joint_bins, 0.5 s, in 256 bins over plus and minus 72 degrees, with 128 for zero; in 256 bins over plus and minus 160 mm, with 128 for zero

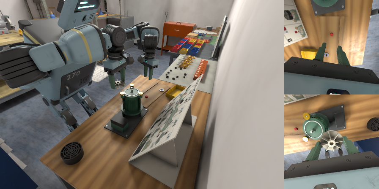R joints 141 25 -89 98 -69 96 -106, 470 -77 247, 0 1 -100, 1 -100 -1, 67. L joints 140 38 -101 102 -74 88 -51, 506 178 175, 0 -1 -100, -92 39 -1, 34. Torso joints 379. Base. Camera 821 -518 579, -37 73 -58, 88 47 4

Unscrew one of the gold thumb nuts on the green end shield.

126 167 127 163 125 128 123 133 145 112 121 123 145 124 235 80 128 128 128 128
